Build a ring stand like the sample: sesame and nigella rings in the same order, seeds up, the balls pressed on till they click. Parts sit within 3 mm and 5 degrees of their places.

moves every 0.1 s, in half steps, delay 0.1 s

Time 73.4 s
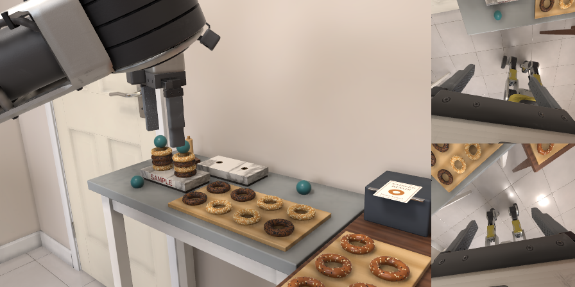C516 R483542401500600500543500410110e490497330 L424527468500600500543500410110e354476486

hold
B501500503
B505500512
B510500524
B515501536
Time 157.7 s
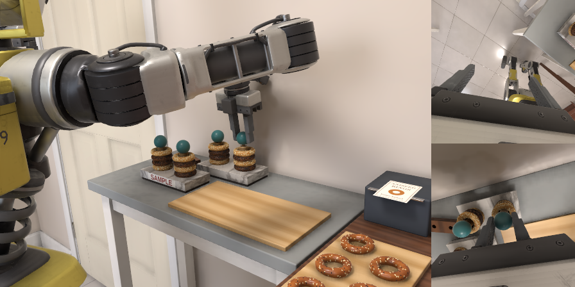C516 R520575500510599510571500429034e537512426 L382527501500600500592500461110e317475468

R500518500
R500522500
R501522498
hold
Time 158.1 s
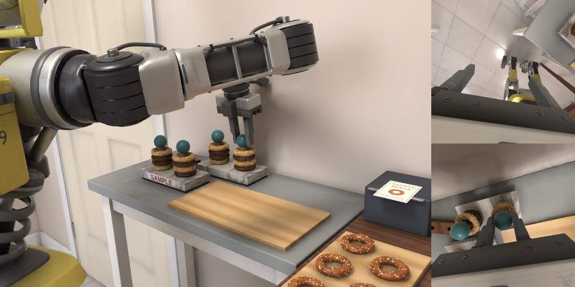C516 R520575500510599511571500430034e537512426 L381527501500600500592500461110e317475468

hold
R501510498
R501502498497500501516
R501500498
hold
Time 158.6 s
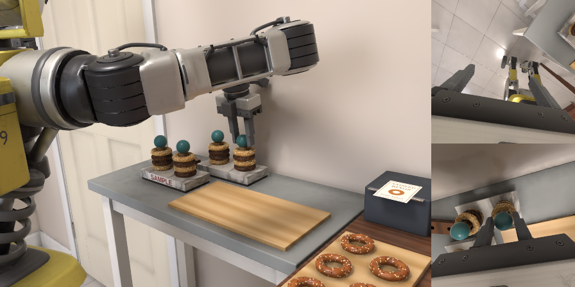C516 R520576500510599509571500429050e537512426 L382528501500600500592500461110e317476468

hold
R499494502
R499474502e498484499
R498448499500500500505e498474495
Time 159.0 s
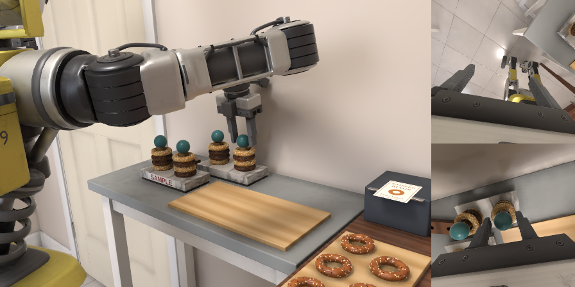C516 R520574500510599509571500430050e537511426 L382527501500600500592500461110e317475468

R489430487e500468488
R476424473496500503508
R460438456494500506500
R443458441493500508508
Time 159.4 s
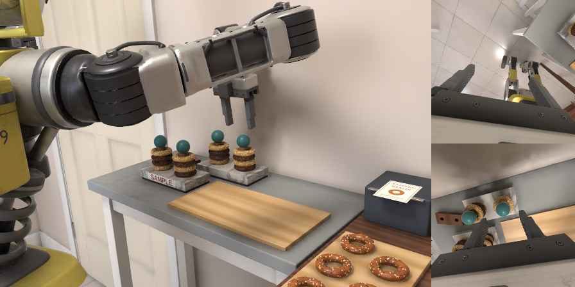C516 R516559496508599508571500430063e537505423 L382527501500600500592500461110e317475468

R438474434492500507500
R438482434492500507509
R448488444491500509500
R463492459492500507500e501490489
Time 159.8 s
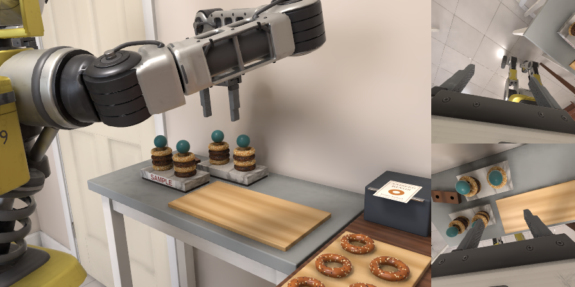C516 R503554482503600503571500430080e539503418 L382527501500600500592500461110e317475468

R479498480495500504500
hold
hold
R500500500
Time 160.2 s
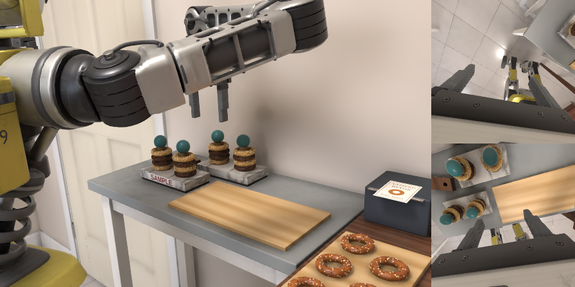C516 R499553478501600500571500430080e539502418 L382527501500600500592500461110e317475468

hold
hold
hold
hold
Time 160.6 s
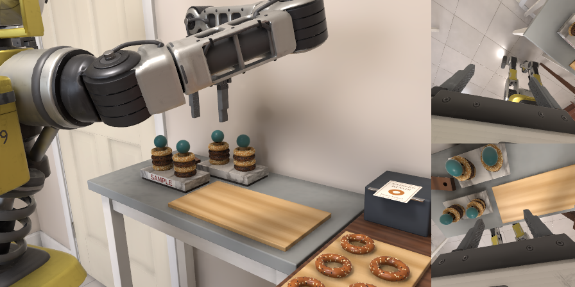C516 R499553478500600500571500430080e539502418 L382527501500600500592500461110e317475468

hold
hold
hold
hold
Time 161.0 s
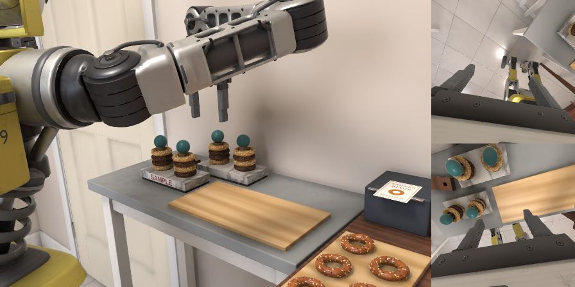C516 R499553478500600500571500430080e539502418 L382527501500600500592500461110e317475468

done
